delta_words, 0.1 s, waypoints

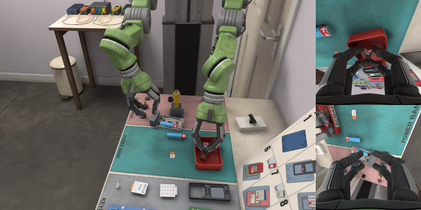R -45 511 652, 32 95 3, -95 31 7, 21, tips 18 -19 146, 18 18 146, -18 18 147, -18 -18 147. L 138 583 540, -12 93 -36, 95 0 -32, 13, tips 19 14 147, 18 -15 146, -18 -5 144, -18 7 144. Base. Camera 1440, -2 61 80, 100 3 0

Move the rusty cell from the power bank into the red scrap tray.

R right 2 down 12 away 7 tipnear 1 cw 4 tipleft 5 open 15t500493500i500508500m500507500r500492500 L up 1 cw 1 open 1t500501500i500499500m500499500r500501500 B500500500
